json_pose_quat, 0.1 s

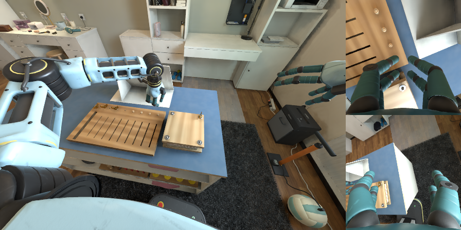R 554 -284 1092, 51 27 -82, -7 -93 -35, 112, tips 19 -66 131, 19 66 131, -19 66 131, -19 -66 131. L 539 239 908, 18 12 -98, 96 -24 14, 17, tips 18 17 131, 19 -17 131, -19 -16 131, -19 17 131. Base. Head 17 50. Camera 128 22 1331, 62 19 -76, 29 -96 0
{"right": {"position": [0.554, -0.284, 1.092], "rotation": [0.166, -0.949, 0.079, -0.255], "gripper": 0.112, "thumb": [0.019, -0.066, 0.131], "index": [0.019, 0.066, 0.131], "middle": [-0.019, 0.066, 0.131], "ring": [-0.019, -0.066, 0.131]}, "left": {"position": [0.539, 0.239, 0.908], "rotation": [0.007, 0.779, 0.617, 0.107], "gripper": 0.017, "thumb": [0.018, 0.017, 0.131], "index": [0.019, -0.017, 0.131], "middle": [-0.019, -0.016, 0.131], "ring": [-0.019, 0.017, 0.131]}, "base": [0.000, 0.000, 0.000], "head": [0.295, 0.867]}

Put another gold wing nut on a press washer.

{"right": {"rotation": [0.165, -0.949, 0.079, -0.255], "thumb": [0.019, -0.065, 0.131], "middle": [-0.019, 0.065, 0.131], "ring": [-0.019, -0.065, 0.131]}, "left": {"position": [0.524, 0.324, 0.898], "rotation": [0.010, 0.696, 0.714, 0.072], "gripper": 0.016, "index": [0.019, -0.016, 0.131]}}
